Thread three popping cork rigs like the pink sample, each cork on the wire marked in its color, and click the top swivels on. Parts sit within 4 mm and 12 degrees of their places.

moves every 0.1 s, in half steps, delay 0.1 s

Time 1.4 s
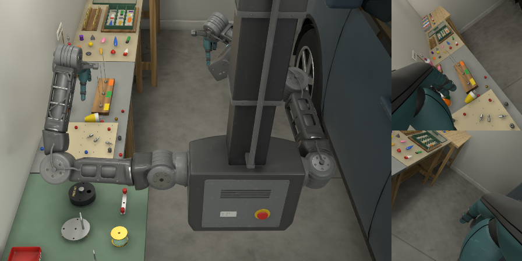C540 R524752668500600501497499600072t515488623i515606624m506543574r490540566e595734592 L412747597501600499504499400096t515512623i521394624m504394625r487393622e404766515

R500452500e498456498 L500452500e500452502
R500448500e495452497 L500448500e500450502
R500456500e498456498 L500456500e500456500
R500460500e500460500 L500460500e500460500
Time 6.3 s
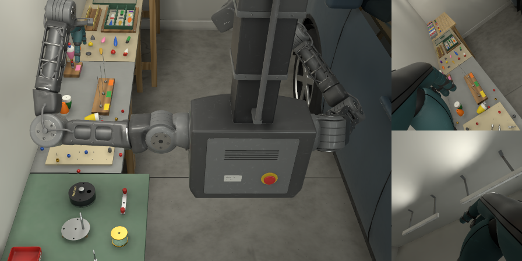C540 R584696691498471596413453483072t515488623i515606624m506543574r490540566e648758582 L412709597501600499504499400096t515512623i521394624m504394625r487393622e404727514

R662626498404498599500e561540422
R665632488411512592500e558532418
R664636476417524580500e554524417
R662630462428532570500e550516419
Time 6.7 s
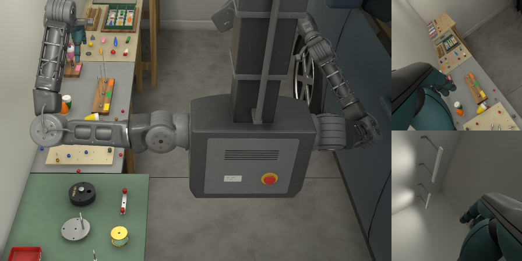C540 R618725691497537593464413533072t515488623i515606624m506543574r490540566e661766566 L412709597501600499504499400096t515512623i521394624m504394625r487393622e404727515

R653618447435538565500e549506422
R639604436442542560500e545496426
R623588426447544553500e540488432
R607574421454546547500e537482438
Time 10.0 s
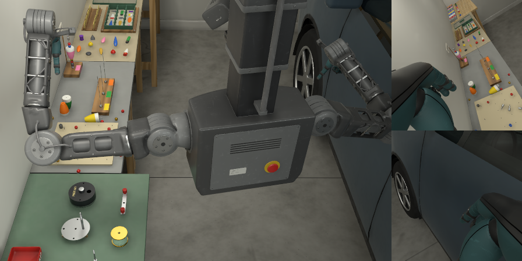C540 R650768671479594527580500560072t515488623i515606624m506543574r490540566e680751560 L396709576501600500525500403096t515512623i521394624m504394625r487393622e405727496

B524494567
B526493572
B528491576
B528488579
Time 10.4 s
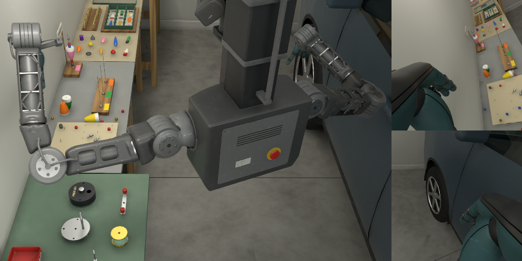C540 R617768699475594523566500575072t515488623i515606624m506543574r490540566e668751595 L386709556501600500543500410096t515512623i521394624m504394625r487393622e411727479

B529486581
B530484584
B531481586
B530478588
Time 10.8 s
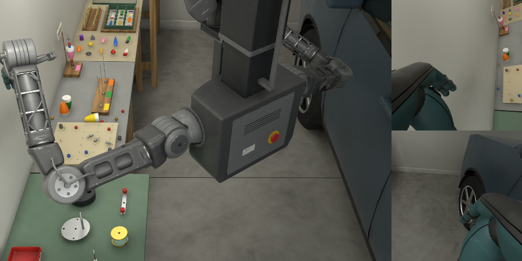C540 R573768724470594516546500589072t515488623i515606624m506543574r490540566e648751634 L383709530501600500564500423096t515512623i521394624m504394625r487393622e425728461

B529476588
B528474589
B526473588
B524472588
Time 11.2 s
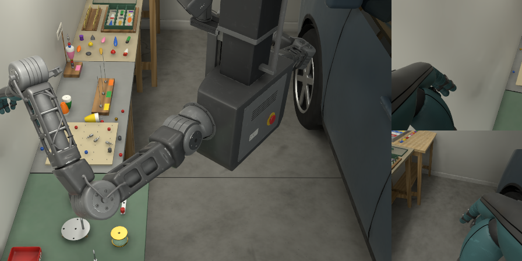C540 R525768740467594508522500597072t515488623i515606624m506543574r490540566e620751673 L391709505501600500581500442096t515512623i521394624m504394625r487393622e448728449

B521471587
B519470586
B516470583
B514471580
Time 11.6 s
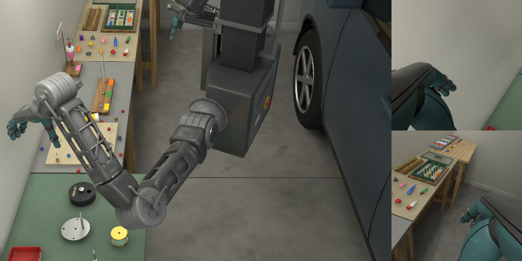C540 R479768744466594499497500600072t515488623i515606624m506543574r490540566e587751703 L408709482501600501593500464096t515512623i521394624m504394625r487393622e477728442

B511472577
B509473574
B507475570
B505477565
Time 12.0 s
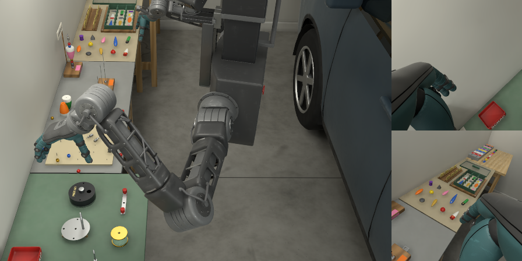C540 R442768738467594492475500597072t515488623i515606624m506543574r490540566e555751721 L430709467501600501599500485096t515512623i521394624m504394625r487393622e507727443

B503480560
B502482555
B501484550
B501486544
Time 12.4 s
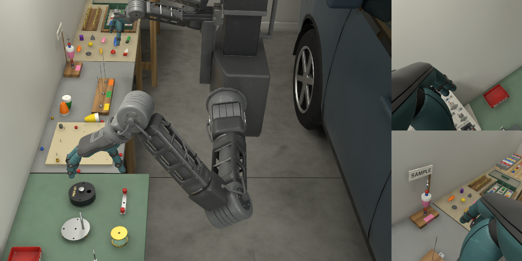C540 R417768726469594486459500591072t515488623i515606624m506543574r490540566e530751730 L452709457500600501600500502096t515512623i521394624m504394625r487393622e532727447

B500488538
B499490532
B500493525
B500495519
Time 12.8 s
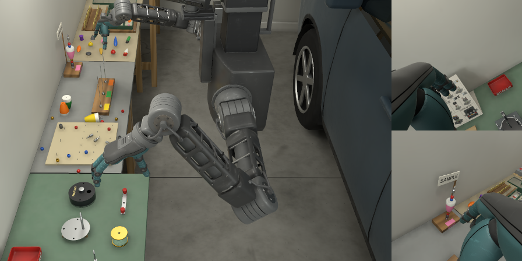C540 R403768716471594483450500586072t515488623i515606624m506543574r490540566e514751732 L467709453500600501599499513096t515512623i521394624m504394625r487393622e548727452

B499497512
hold
hold
hold
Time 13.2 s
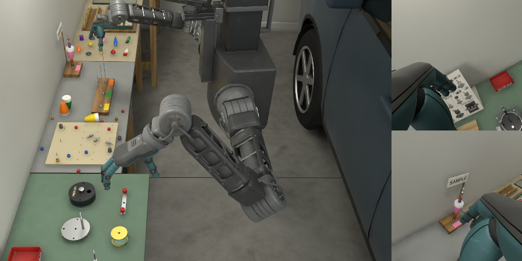C540 R400768713471594482447500585072t515488623i515606624m506543574r490540566e509751732 L471709452500600501599499516096t515512623i521394624m504394625r487393622e554727453

hold
hold
hold
R497504496t500504501i500496501
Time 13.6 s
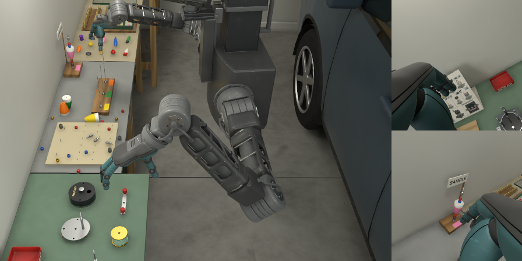C540 R400768713471594482447500585072t515488623i515606624m506543574r490540566e509751732 L470709452501600501599499516096t515512623i521394624m504394625r487393622e553727453

R496510491t500512501i500489501
R492518481500502500500t500512501i500487501
R488528470500504500500t500513500i500487500
R479548453500508500500t500512500i500487500
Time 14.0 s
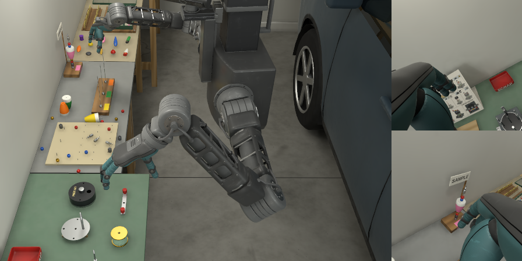C540 R399771711471594482448500585053t515500624i515593625m506543574r490540566e508751732 L470709452501600501599499516096t515512623i521394624m504394625r487393622e553727453

R472564438500510500500t500513500i500487500
R468572429500512500500t500513500i500487500
R470574424500512500500t500511500i500488500
R470574426500512500500t500509500i500488500
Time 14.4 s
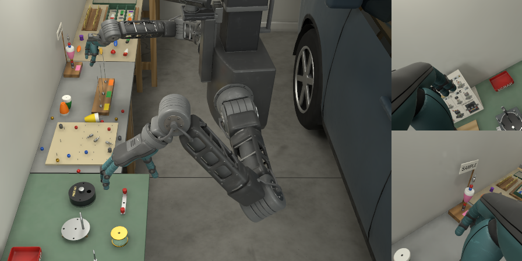C540 R393784698470594484455500589029t515515624i515576625m506543574r490540566e499756728 L470709452501600501599499516096t515512623i521394624m504394625r487393622e553727453

R470574426500512500500t500509500i500496500
R468574429500512500500t500508500i500496500
R468574429500510500500t500501499i500496499m500500499r500500499
R470572428500510500500t500502500i500497500m500501500r500501500
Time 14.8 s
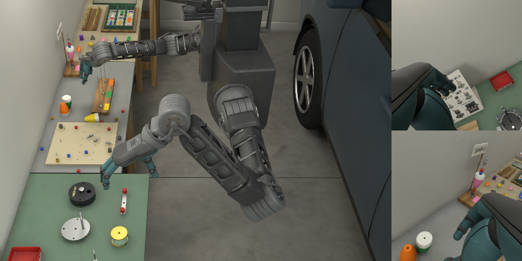C540 R386799683469594487463500593015t515526624i516568625m506543574r490540566e489770714 L470709452501600501599499516096t515512623i521394624m504394625r487393622e553727453

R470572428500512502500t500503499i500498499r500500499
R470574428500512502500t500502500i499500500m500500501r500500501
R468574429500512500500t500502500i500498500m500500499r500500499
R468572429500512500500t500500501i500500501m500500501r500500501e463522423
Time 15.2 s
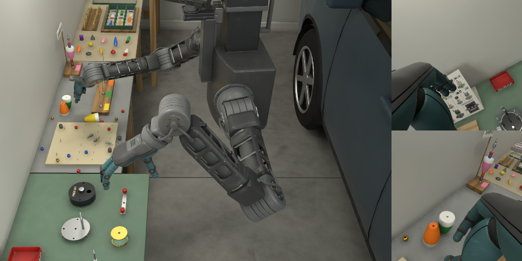C540 R380815668467594490470500595013t515527624i515566625m506544574r490540566e482779699 L470709452501600501599499516096t515512623i521394624m504394625r487393622e553727453

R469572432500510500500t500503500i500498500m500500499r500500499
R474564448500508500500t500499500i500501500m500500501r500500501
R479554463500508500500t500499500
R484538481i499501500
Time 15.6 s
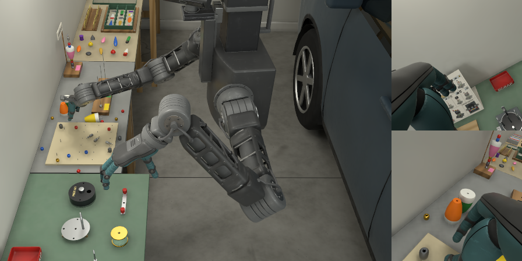C540 R374829655467594492477500597012t515528624i516566625m506544574r490540566e475783683 L470709451501600501599499516096t515512623i521394624m504394625r487393622e553727453

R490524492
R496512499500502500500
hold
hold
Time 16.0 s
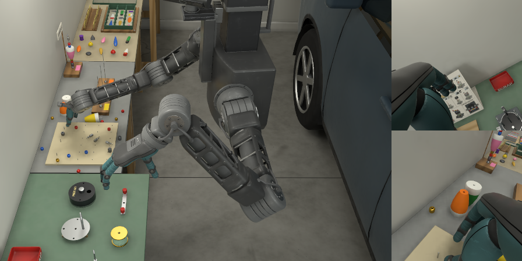C540 R372833654467594493479500598013t515527624i515566625m506544574r490540567e473784678 L470709452501600501599499516096t515512623i521394624m504394625r487393622e553727453

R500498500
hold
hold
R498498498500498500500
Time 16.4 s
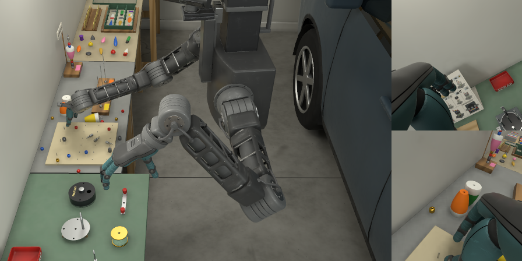C540 R372833654467594493479500598013t515527624i515566625m506544574r490540567e473784677 L470709452501600501599499516096t515512623i521394624m504394625r487393622e553727453

R498496498500496500500
R498494498500490500500
R498494498498484502500
R498494498498474502500
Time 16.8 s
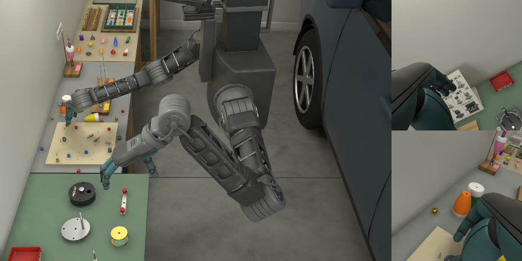C540 R372832653467594491475500597013t515527624i515566625m506544574r490540567e473784678 L470709452500600501599499516096t515512623i521394624m504394625r487393622e553727453

R497492496498468500500
R497492496498464500500
R495492497498462500500e512488543
R496492499498462500500e510486543
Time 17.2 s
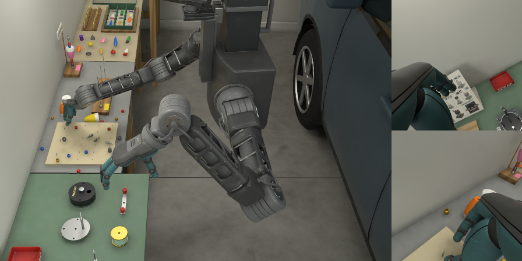C540 R371831652469594483453501588013t515527624i515566625m506544574r490540567e476783685 L470709452500600501599499516096t515512623i521394624m504394625r487393622e553727453

R494490499498464502500e511486539
R495492497498464502500
R495492497498462500500
R493492497496462501500
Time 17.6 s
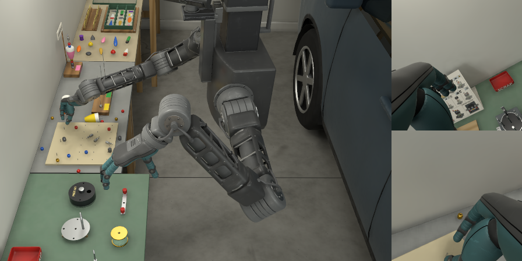C540 R370829651474593475431501573013t515527624i515566625m506544574r490540567e478780693 L470709452500600501599499516096t515512623i521394624m504394625r487393622e553727453

R492490499496464501500
R493494497498464500500
R493496495498462500500
R491496494498462502500
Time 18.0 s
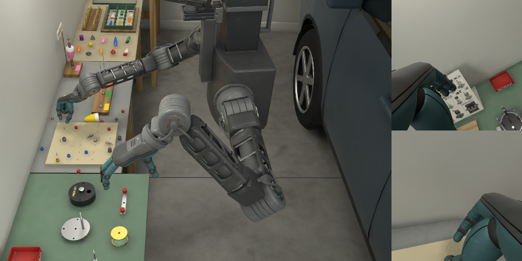C540 R369828650482593467414502552013t515527624i515566625m506544574r490540567e479777698 L470709452501600501599499516096t515512623i521394624m504394625r487393622e554727453

R491496496498464502500
R493500493498464500500
R493502493498462500500
R493504493498462500500
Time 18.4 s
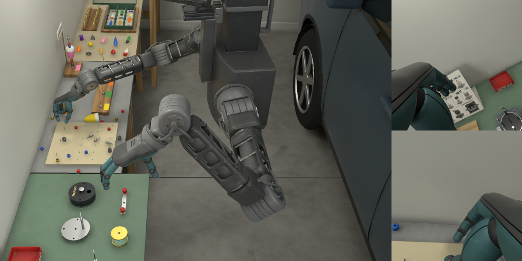C540 R368827648491592463404502527013t515527624i515566625m506544574r490540567e478774701 L470709452501600501599499516096t515512623i521394624m504394625r487393622e554727453

R495504495498464500500
R497508494498464500500e484484499
R497508494498462502500e483486495
R497508494498462502500
